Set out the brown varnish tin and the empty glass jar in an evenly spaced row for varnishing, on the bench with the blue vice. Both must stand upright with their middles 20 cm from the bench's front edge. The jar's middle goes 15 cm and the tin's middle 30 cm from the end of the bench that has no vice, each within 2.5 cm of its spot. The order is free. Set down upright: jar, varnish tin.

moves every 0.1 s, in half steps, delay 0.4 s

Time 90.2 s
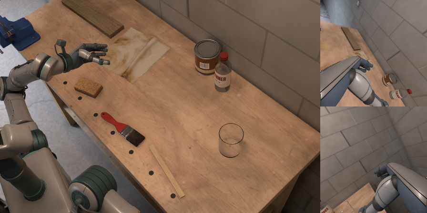C555 R524750319516529594598485488093t515490622i521603619m504605623r487605619l472601598e442702330 L430733465593535507519468407093t515510622i521397619m504395623r487394619l472398598e331766461

hold
Lt500502500i500498499m500499500
Lt500509498i500490495m500494497r500497499l500499500
Lt498518493i500480488m500485491r500491495l499494496
Lt500522487i500476482m500479485r500480487l499489492
Lt502519486i500484486m500480485r500480485l498483485
Lt500510489i500492490m500489490r500485488l498485484
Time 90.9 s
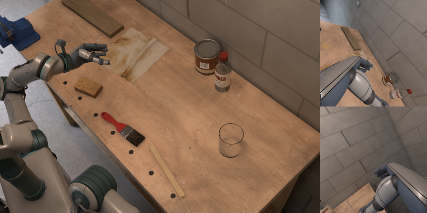C555 R524750319516529594598485488093t515490622i521603619m504605623r487605619l472601598e442702330 L430733465593535507519468407093t515511622i521395619m504395623r487394619l472398598e331766461

Lt500504494m500494493r500494494
Lr500495495
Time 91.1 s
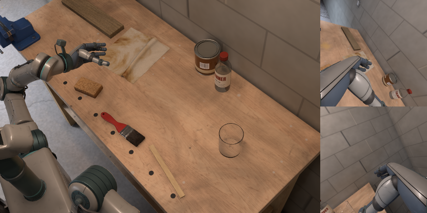C555 R524750319516529594598485488093t515490622i521603619m504605623r487605619l472601598e442702330 L430733465593535507519468407093t514523618i521382612m504385618r487389617l471395596e331766461

Lt500499500i500502501m501500500r500499498
L509504504t500491507i500512511m500511510r500513511l503510511
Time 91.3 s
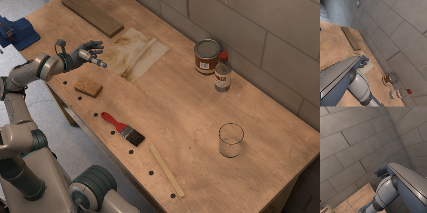C555 R524750319516529594598485488093t515490622i521603619m504605623r487605619l472601598e442702330 L430733465593535507519468407093t515535609i521371602m504372607r487374606l470384587e331766461

L521510512501500503500t500489509r500513511
L542520523502500505500t500488509i500512510m500512510r500512509
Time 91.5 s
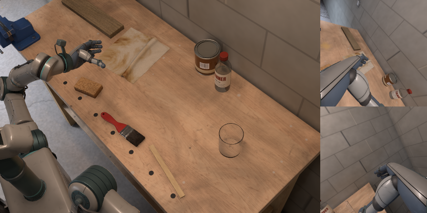C555 R524750319516529594598485488093t515490622i521603619m504605623r487605619l472601598e442702330 L430733465593535507519468407093t515537605i521370600m504369604r487371603l469378580e331766461

L564530533505500509500t500491506m500505504
L576536539506498510500t500496502i500504502m500504503l500501501
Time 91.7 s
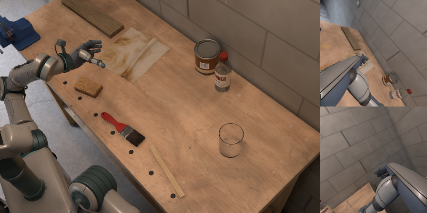C555 R524750319516529594598485488093t515490622i521603619m504605623r487605619l472601598e442702330 L431733465593535507519468407093t515536605i521371600m504369604r487369601l469378579e331766461

L583538545507498512500
L585538546506498514500t500499499
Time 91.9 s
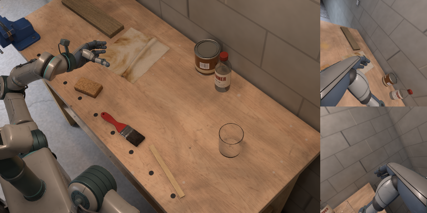C555 R524750319516529594598485488093t515490622i521603619m504605623r487605619l472601598e442702330 L434734467593536507520469407093t515529612i521380609m504378612r487380611l472386589e331765462

L585538546506500514500t500499500i500502501m500501500e553450510
L586538547508500515500t501490505i500506503m500504502
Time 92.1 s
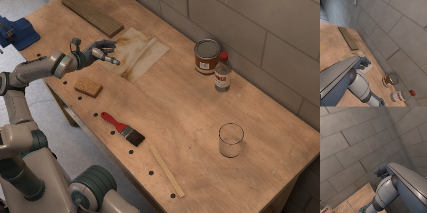C555 R524750319516529594598485488093t515490622i521603619m504605623r487605619l472601598e442702330 L441738470592539508521471407093t515523616i521384612m504382615r487383612l472388590e333762462

L585536546508498515500t500499500i500499500m500500501
L585536546508498515500t500501499i500498499m500499500
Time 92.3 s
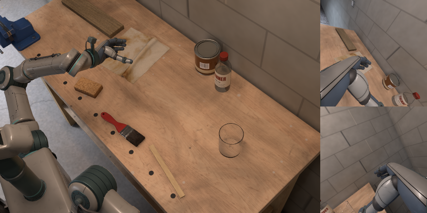C555 R524750319516529594598485488093t515490622i521603619m504605623r487605619l472601598e442702330 L451742475589544510523474406093t515522616i521385612m504383616r487383612l472388591e337756464

L585536544510498516500
L585536544510498516500
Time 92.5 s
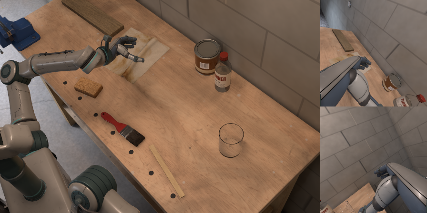C555 R524750319516529594598485488093t515490622i521603619m504605623r487605619l472601598e442702330 L460747480587549510524478406093t515521616i521386613m504384616r487383612l472388591e343750465

L585536546508498515500
L585538546508500515500
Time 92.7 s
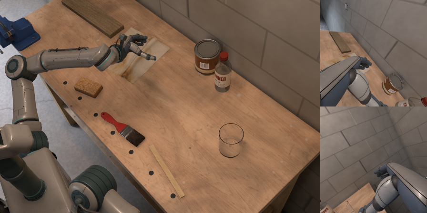C555 R524750319516530594598485488093t515490622i521603619m504605623r487605619l472601598e441702330 L469751485584553512526482405093t515517618i521388614m504385617r487383612l472388591e350745465

L585538544509500513500
L585540544507498512500
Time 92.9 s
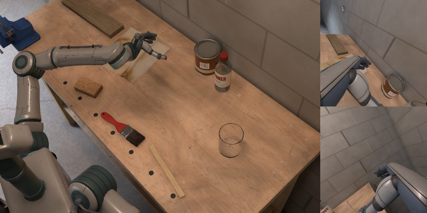C555 R524750319516530594598485488093t515490622i521603619m504605623r487605619l472601598e442702330 L479755490580558515527487405093t515520616i521386612m504384616r487383612l472388591e359740465

L584540543506498510500
L580540541506500510500
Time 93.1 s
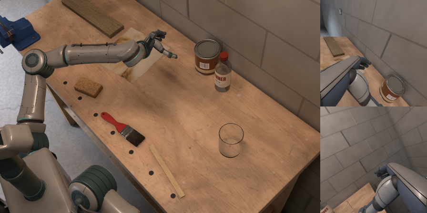C555 R524750319516530594598485488093t515490622i521603619m504605623r487605619l472601598e441702330 L488760495577562516528491404093t515521616i521386612m504384616r487383612l472388591e370738464

L577544538505500507500
L561540530
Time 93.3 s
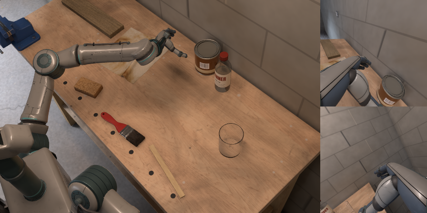C555 R524750319516530594598485488093t515490622i521603619m504605623r487605619l472601598e441702330 L497764500573566518528495404093t515521616i521386612m504384616r487383612l472388591e380737462

L540532519
L520518510
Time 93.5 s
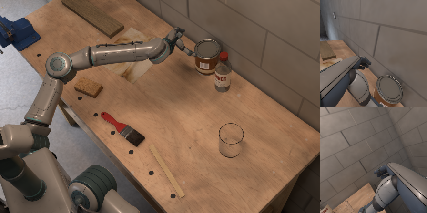C555 R524750319516530594598485488093t515490622i521603619m504605623r487605619l472601598e441702330 L506769505570568520529498404093t515521616i521386612m504384616r487383612l472388591e391738459

hold
hold
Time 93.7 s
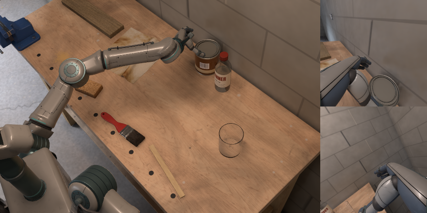C555 R524750319516530594598485488093t515490622i521603619m504605623r487605619l472601598e441702330 L514774508569570520529500404093t515521616i521386612m504384616r487383612l472388591e402742455

hold
L502502501
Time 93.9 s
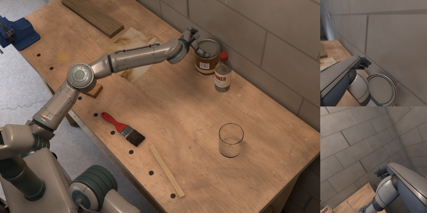C555 R524750319516530594598485488093t515490622i521603619m504605623r487605619l472601598e441702330 L518778510569570520529500404093t515521616i521386612m504384616r487383612l472388591e408746452

L505510498
L512520495
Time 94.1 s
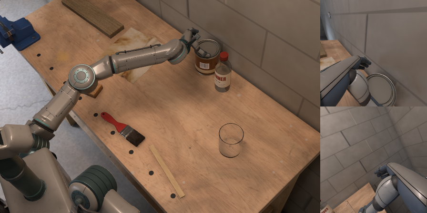C555 R524750319516529594598485488093t515490622i521603619m504605623r487605619l472601598e442702330 L518778510569570521529500404093t515521616i521386612m504384616r487383612l472388591e409747451

L520532496
L524540501
L521540503
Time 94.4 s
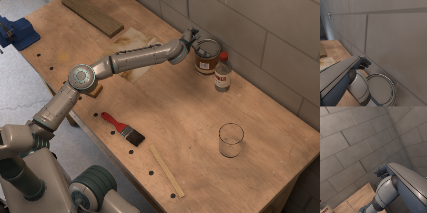C555 R524750319516529594598485488093t515490622i521603619m504605623r487605619l472601598e442702330 L518778510569569521529500404093t515521616i521386612m504384616r487383612l472388591e409747451

L516532503
L512524503
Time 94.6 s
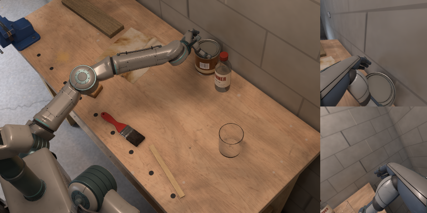C555 R524750319516529594598485488093t515490622i521603619m504605623r487605619l472601598e442702330 L519780510569569521529500404093t515521616i521386612m504384616r487383612l472388591e410748450

L508516502
L504508502
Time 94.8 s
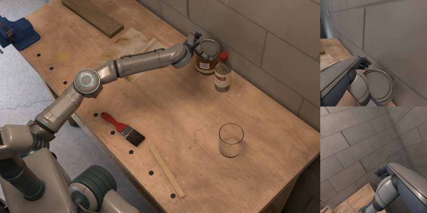C555 R524750319516529594598485488093t515490622i521603619m504605623r487605619l472601598e441702330 L522784510569569521529500404093t515521616i521386612m504384616r487383612l472388591e414752448

hold
hold
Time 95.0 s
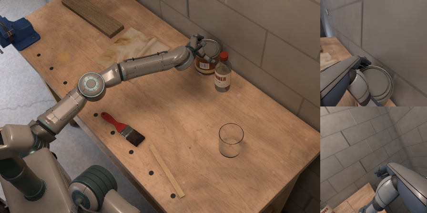C555 R524750319516530594598485488093t515490622i521603619m504605623r487605619l472601598e441702330 L524788510569570521529500404093t515521616i521386612m504384616r487383612l472388591e416755446

hold
L502502501
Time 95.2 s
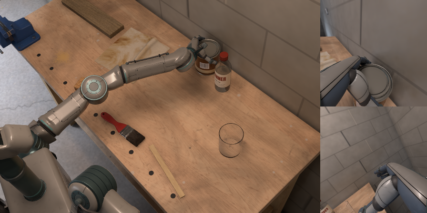C555 R524750319516529594598485488093t515490622i521603619m504605623r487605619l472601598e441702330 L525790510569569521529500404093t515521616i521386612m504384616r487383612l472388591e418756445

Lt486497500m500514506r500513507
Lt483496500m500520505r500522507
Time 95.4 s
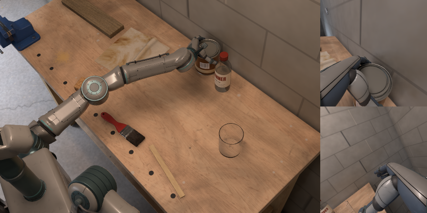C555 R524750319516529594598485488093t515490622i521603619m504605623r487605619l472601598e442702330 L525790511569569521529499404093t515521616i521386612m504384616r487383612l472388591e418757445

Lt486492502m500520504r500521506
Lt494489504m500523502r500517504
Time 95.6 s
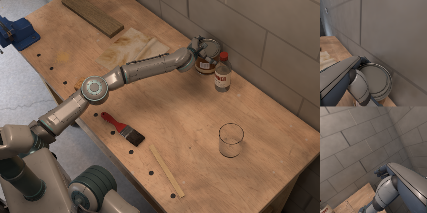C555 R524750319516529594598485488093t515490622i521603619m504605623r487605619l472601598e442702330 L525790511569569521529499404093t515521616i521386612m504384616r487383612l472388591e418757445

Lt499479505m499523501r500523503
Lt495475503
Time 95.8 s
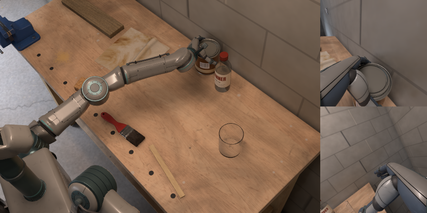C555 R524750319516529594598485488093t515490622i521603619m504605623r487605619l472601598e442702330 L525790511569569521529499404093t509520616i521385612m504390620r487390616l472388591e418757444

L501504498500500500500t491473500m499523500
Lt489475498
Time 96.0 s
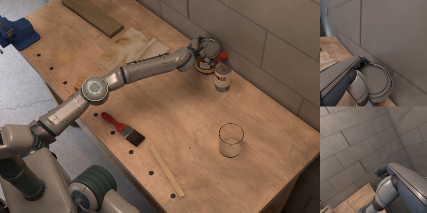C555 R524750319516530594598485489093t515490622i521603619m504605623r487605619l472601598e442702330 L525790511569569521529500404093t502520616i521385612m504395621r487395618l472388591e418757444

Lt490479499m501524500r501521503
hold
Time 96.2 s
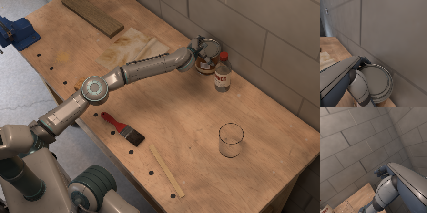C555 R524750319516529594598485488093t515490622i521603619m504605623r487605619l472601598e442702330 L525790511569569521529500404093t501516617i521385612m503397621r486398619l472388591e418757444

L500504500t492481499r501522503
hold
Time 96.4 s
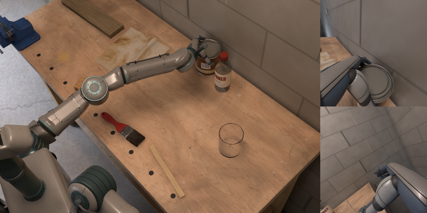C555 R524750319516529594598485488093t515490622i521603619m504605623r487605619l472601598e442702330 L525790510569569521529501404093t500511617i521385612m503397621r486398618l472388591e418757445

hold
L499494497
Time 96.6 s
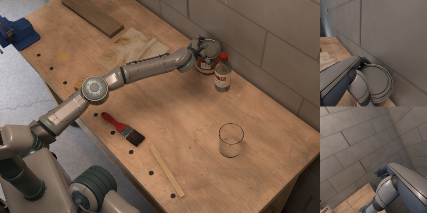C555 R524750319516529594598485488093t515490622i521603619m504605623r487605619l472601598e442702330 L525790511569569521529500404093t499510616i521385612m503397621r486397618l472388591e418757445

L497482496
L487466494
L474454490
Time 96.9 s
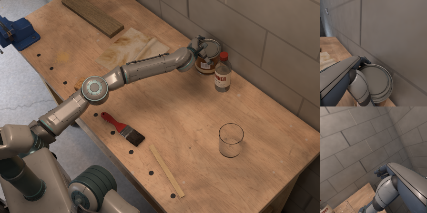C555 R524750319516529594598485488093t515490622i521603619m504605623r487605619l472601598e442702330 L525790511569569521529500404093t498510616i521385612m503397621r486397618l472388591e418757444

L468458484
L473468482e465478525
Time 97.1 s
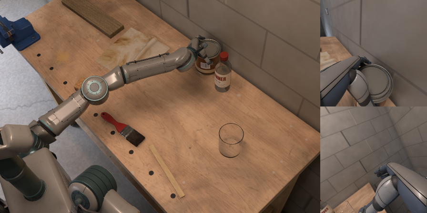C555 R524750319516529594598485489093t515490622i521603619m504605623r487605619l472601598e442702330 L525790511569570521529500404093t498510616i521385612m503397621r486397618l472388591e418756445

L486480489e481492515
Le493496505
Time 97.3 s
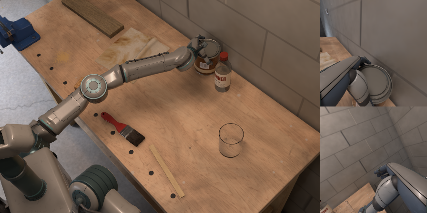C555 R524750319516530594598485488093t515490622i521603619m504605623r487605619l472601598e441702330 L524788510569570521529500404093t494510615i521385612m502397621r485397618l471388591e416754446

hold
hold
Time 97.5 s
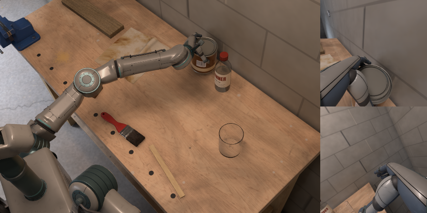C555 R524750319516530594598485489093t515490622i521603619m504605623r487605619l472601598e442702330 L521783509569569521529500404093t494510615i521385612m502397621r485397618l471388591e411750450

hold
hold
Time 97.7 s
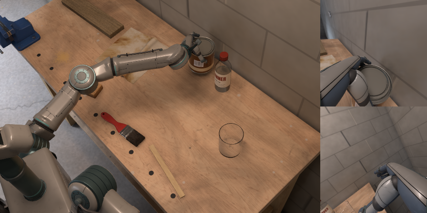C555 R524750319516530594598485489093t515490622i521603619m504605623r487605619l472601598e441702330 L519781507569569521529500404093t494510615i521385612m502397621r485397618l471388591e409749452

hold
L497494496
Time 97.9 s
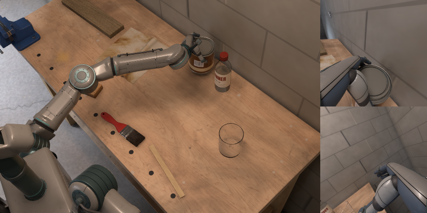C555 R524750319516530594598485489093t515490622i521603619m504605623r487605619l472601598e442702330 L519781508569569521529500404093t494510615i521385612m502397621r485397618l471388591e409748452

hold
hold
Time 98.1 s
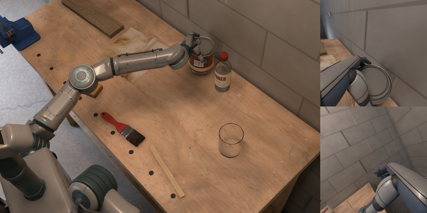C555 R524750319516530594598485489093t515490622i521603619m504605623r487605619l472601598e442702330 L519781508569569521529500404093t494510615i521385612m502397621r485397618l471388591e409749452

L498494499499500502500
hold
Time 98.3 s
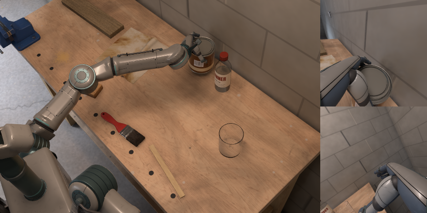C555 R524750319516530594598485488093t515490622i521603619m504605623r487605619l472601598e442702330 L519781508569569521529500404093t494510615i521385612m502397621r485397618l471388591e409749452

L493492492
L483486480
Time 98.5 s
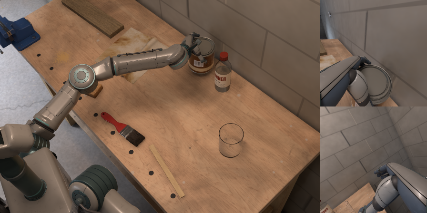C555 R524750319516530594598485488093t515490622i521603619m504605623r487605619l472601598e442702330 L519781507569569521529500404093t494510615i521385612m502397621r485397618l471388591e409748452

L472476462500504500500
L461468439500512500500
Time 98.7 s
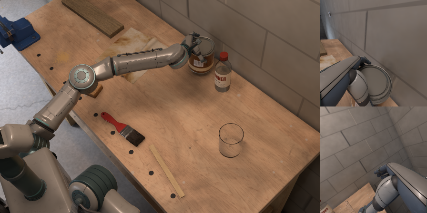C555 R524750319516530594598485488093t515490622i521603619m504605623r487605619l472601598e442702330 L519781507568570521529500404093t494510615i521385612m502397621r485397618l471388591e409748452

L458468422500516500500
L461470407497518501500
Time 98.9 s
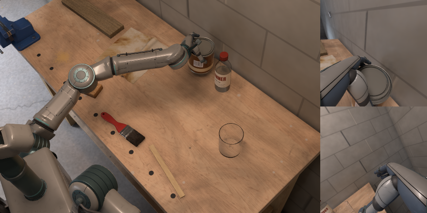C555 R524750319516530594598485488093t515490622i521603619m504605623r487605619l472601598e442702330 L518781506568570521529500404093t494510615i521385612m502397621r485397618l471388591e408748452

L468476402497520501500
L475480401499522502500
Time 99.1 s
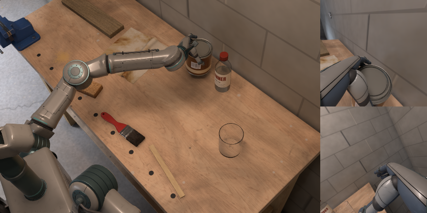C555 R524750319516530594598485489093t515490622i521603619m504605623r487605619l472601598e442702330 L515778502569570519527500404093t494510615i521385612m502397621r485397618l471388591e404745454

L478484398499524502500
L482488396499526502500
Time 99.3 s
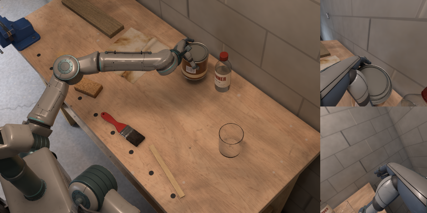C555 R524750319516530594598485489093t515490622i521603619m504605623r487605619l472601598e442702330 L511775492570569515521500402093t494510615i521385612m502397621r485397618l471388591e397741457

L487492394499528502500
L490496397498526499500
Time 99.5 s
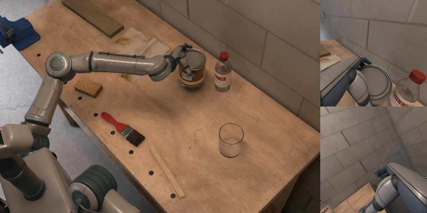C555 R524750319516529594598485489093t515490622i521603619m504605623r487605619l472601598e442702330 L507773482571569510513500401093t494510615i521385612m502397621r485397618l471388591e391738459

L493500396498526499500
L494502397499526502500e503502499
